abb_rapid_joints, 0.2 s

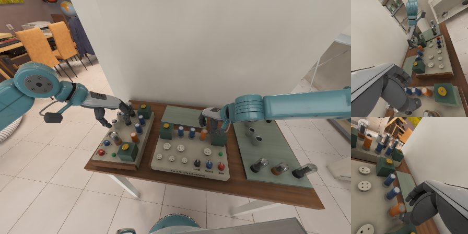R joints 105 57 -114 127 47 -52 64, 458 -182 131, 2 0 -100, 92 40 1, 30, tips 16 25 125, 21 70 125, 4 70 126. L joints 70 53 -53 114 88 -74 -11, 460 175 215, 1 1 -100, -43 90 0, 45, tips 15 -17 124, 21 -77 125, 4 -77 125. Torso joints 314. Base. Head -6 47. Camera 145 -9 550, 68 -7 -73, -11 -99 0
T_ROB_R: MoveAbsJ [104.6,56.6,-113.7,127.2,47.5,-52.1,64.0], vmax, fine, tool0;
T_ROB_R: g_MoveTo 30.0;
T_ROB_R: Set_thumb [15.8,25.0,124.8];
T_ROB_R: Set_index [21.2,70.1,125.2];
T_ROB_R: Set_middle [3.7,69.8,125.7];
T_ROB_L: MoveAbsJ [70.1,53.4,-52.6,113.6,87.7,-73.6,-10.9], vmax, fine, tool0;
T_ROB_L: g_MoveTo 44.5;
T_ROB_L: Set_thumb [15.4,-17.1,124.2];
T_ROB_L: Set_index [21.1,-76.6,125.4];
T_ROB_L: Set_middle [3.9,-76.6,125.1];
Set_torso [314.1];
Set_base [0.0,0.0,0.0];
Set_head [-6.2,46.5];

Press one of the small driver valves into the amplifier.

T_ROB_R: MoveAbsJ [108.3,59.8,-113.4,125.5,52.3,-53.8,62.8], vmax, fine, tool0;
T_ROB_R: g_MoveTo 33.4;
T_ROB_R: Set_thumb [15.9,22.9,124.8];
T_ROB_R: Set_index [21.2,72.0,125.5];
T_ROB_R: Set_middle [3.7,71.7,125.7];
T_ROB_L: MoveAbsJ [70.1,53.3,-52.7,113.5,87.6,-73.6,-10.9], vmax, fine, tool0;
T_ROB_L: g_MoveTo 44.7;
T_ROB_L: Set_thumb [15.5,-16.9,124.2];
